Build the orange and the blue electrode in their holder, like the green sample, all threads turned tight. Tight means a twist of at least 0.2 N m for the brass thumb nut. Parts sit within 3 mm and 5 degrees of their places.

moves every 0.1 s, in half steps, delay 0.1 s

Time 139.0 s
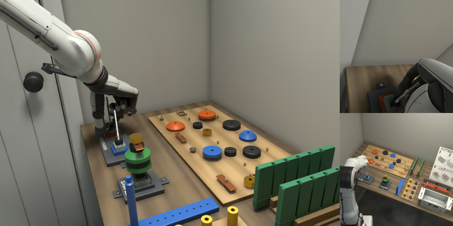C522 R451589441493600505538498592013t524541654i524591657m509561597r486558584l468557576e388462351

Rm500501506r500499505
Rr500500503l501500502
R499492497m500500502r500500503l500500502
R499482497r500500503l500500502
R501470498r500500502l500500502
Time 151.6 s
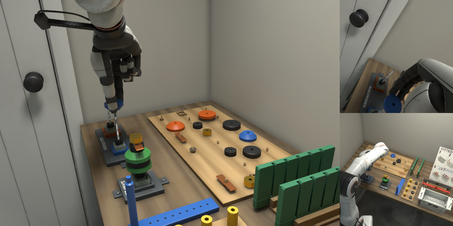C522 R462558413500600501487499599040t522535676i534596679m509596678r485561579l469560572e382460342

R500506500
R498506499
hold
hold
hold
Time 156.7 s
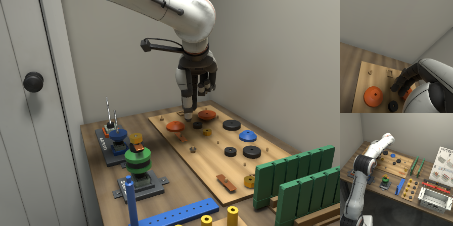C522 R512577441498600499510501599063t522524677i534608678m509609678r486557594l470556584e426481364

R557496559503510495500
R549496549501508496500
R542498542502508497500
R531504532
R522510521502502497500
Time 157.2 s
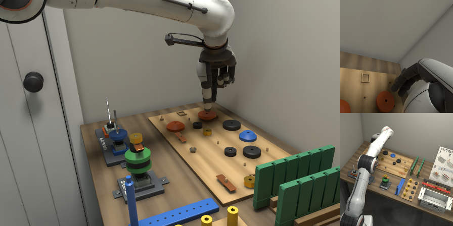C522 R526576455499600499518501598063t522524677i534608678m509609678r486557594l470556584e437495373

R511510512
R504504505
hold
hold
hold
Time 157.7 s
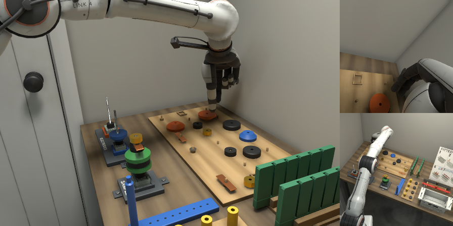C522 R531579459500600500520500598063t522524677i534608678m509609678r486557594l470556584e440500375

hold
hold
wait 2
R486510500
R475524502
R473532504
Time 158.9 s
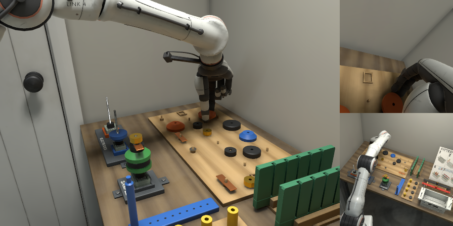C522 R525588460501600500520500598063t522524677i534608678m509609678r486557594l470556584e437497376

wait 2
Rt500506500i500496500m500495500
R501498498
Rt500505500i500496500m500495500
Rt500504500i500496500m500495500
Rt500499500i500496500m500495500
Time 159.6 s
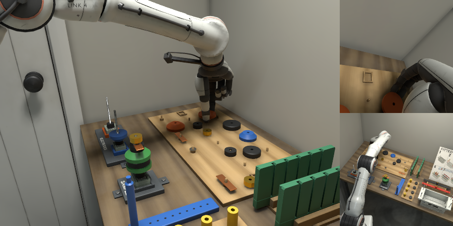C522 R526588460500600500520500598053t522529677i534604678m509604678r486557594l470556584e438498376

Rt500501500i499500500m500499500
Rt500506499i499500500m500499499r500501498l501500499
Rt500511499i499499500m500498499r500500496l501500496
Rt500510498i500496499r500500496
Rt500510498i500494499m500494498r500500496l501501496
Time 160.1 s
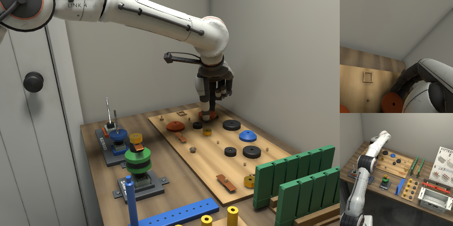C522 R526588460501600500520500598051t522530677i533604678m509602678r486557593l470556583e438498376

Rr500500496l501501496
R498490499r500500496
R498482499r500501496l500501497
R498470499m499495499r500501496l500501497
R495462497
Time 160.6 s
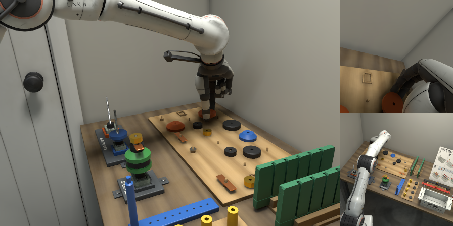C522 R526587460501600500520500598050t521531676i534603678m509602677r486557586l470557577e437497376

R480452494499502502500r499501497l500501497
R461450486499504502500
R435452479500504500500t501510499r499502498l500501498
R416458471500506500500
R407458468500508500500
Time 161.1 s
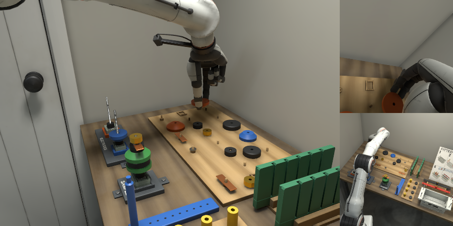C522 R518575458500600500522500598050t521531676i534603678m508602678r486558581l469559573e429487372

R407460468499508502500r500502498
R405460469499506502500
R405462469499506502500
R404460468499508502500
R404460468498508503500
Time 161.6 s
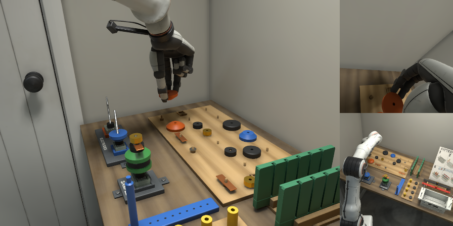C522 R493565449501600501529499596050t521531677i534603678m508602678r486561579l469559572e406468360

R410460470498506503500
R413464472498506503500
R422466473497506501500
R433470478497504501500
R445476481498504503500
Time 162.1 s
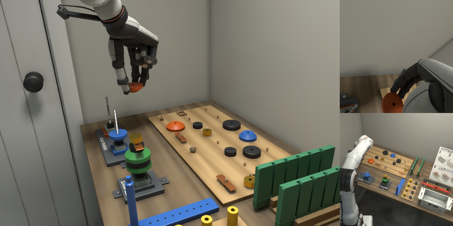C522 R468555441502600500536499593050t521531677i534603678m508602678r486561579l469559572e383461346

R453484484
R467496488
R480506494499500502500
R492506497
hold
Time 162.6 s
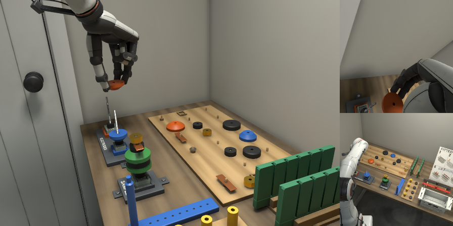C522 R458552438501600500538500592050t521531677i534603678m508602678r486561579l469559572e374460339

hold
hold
hold
hold
R500500500
hold
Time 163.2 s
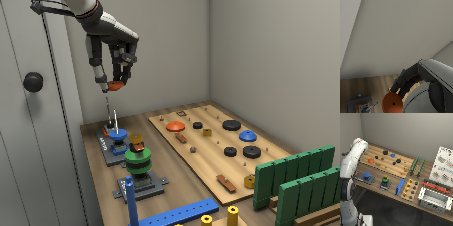C522 R457553437500600499538500592050t521531677i534603678m508602678r486561579l469559572e375460339

hold
hold
R486506503
R474512507
R470516509
R475514510503500499500
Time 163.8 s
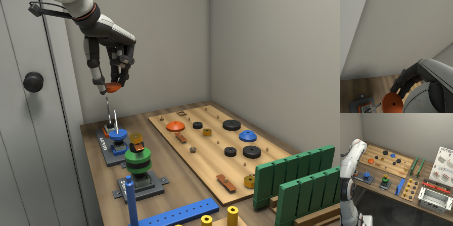C522 R455554438500600499538501592050t521531677i534603678m508602678r486561579l469559572e374460339

R482512505
R492508502
R497506501
hold
hold
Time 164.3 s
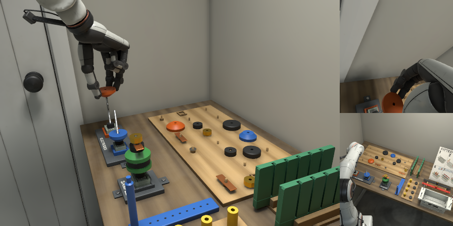C522 R451558440500600500538500592050t521531677i534603678m508602678r486561579l469559572e373460338

hold
R499500497
R499502497
R498504499
R500504500
R500504500
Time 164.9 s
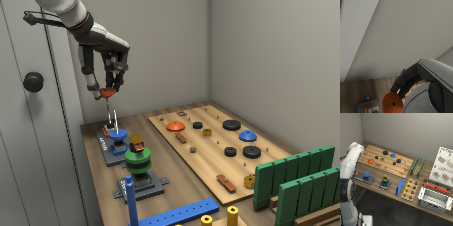C522 R450558440500600500538499592050t521531677i534603678m508602678r486561579l469559572e373460338

R501504498
R499504497
hold
hold
hold
R500518500
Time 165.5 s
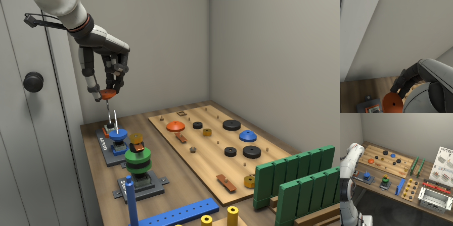C522 R451560440500600500538499592050t521531677i534603678m508602678r486561579l469559572e374460338

R500540500
R499558497
R501562498
R501556498
R500546500
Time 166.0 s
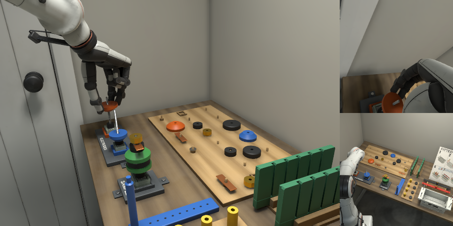C522 R451571440500600500538500592050t521531677i534603678m508602678r486561579l469559572e377460342

R499534497
R499522497
R499510497
hold
hold
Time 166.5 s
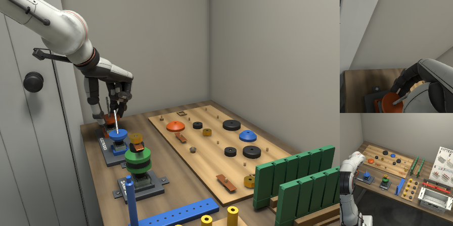C522 R451579440500600500538500592050t521531677i534603678m508602678r486561579l469559572e381460345

Rt500508499i499496500m500497500
Rt500503500i500499500m500499500
Rt500499500i500501500m500501500
Rt500499500
Rt500498500i500502500m500502500
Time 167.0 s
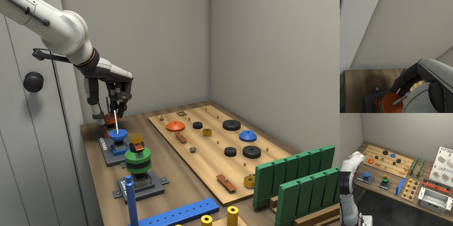C522 R451579440500600501538499592052t521530677i534604678m508603678r486561579l469559572e381460345

Rt500498500i500502500m500502500
Rt500496500i500504500m500504500
Ri500502500r500498505l501498505
Rl500498504
Rr500496506l501498508
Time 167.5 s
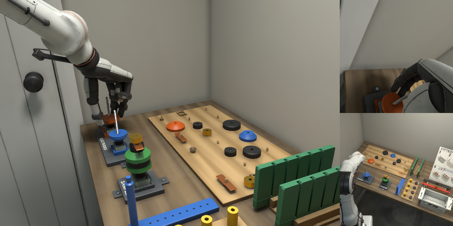C522 R451579440500600500538499592060t521526677i534608678m509607678r486560581l469559573e381460345

Rr500498507l500499505
Rr500499506l500499503
Rr500501505l500500502
Rr500500503l501500502
Rr500500503l501500502
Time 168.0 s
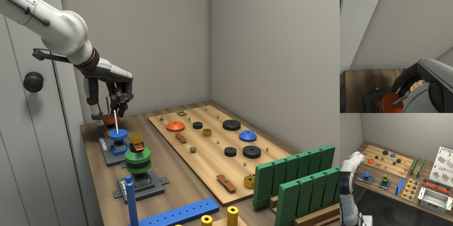C522 R451579440500600500538499592061t521525677i534608678m509607678r486557591l469556581e381460345

R501498498t500501500i500499500m500499500l501500502
R514492493500502500500
R531486485500506500500l500499502
R552488475500512500500
R570494467500516500500
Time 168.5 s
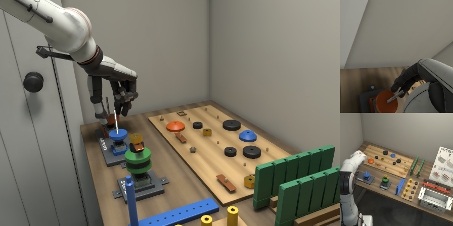C522 R455578438500600501541499591059t521526677i534607678m509607678r486557594l470555584e381460345

R586498460500520500500
R592498458500522500500
R598498456498524499500
R601498459499524497500
R603498470499524497500
